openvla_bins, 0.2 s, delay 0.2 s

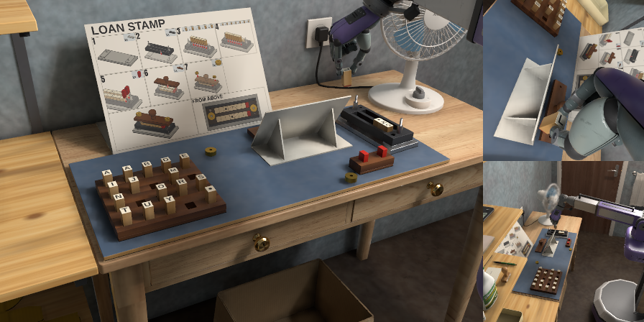R 230 -200 1096, 7 76 65, -99 16 -7, 0, tips 15 35 121, 16 63 122, 7 33 70, -8 29 64, -17 31 56. Base. Camera 566, 1 -87 -50

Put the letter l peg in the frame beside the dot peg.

148 147 152 129 108 114 0 128 128 128 128 128 128 128 128 128 128 128 128 128 128 128 128 128 128
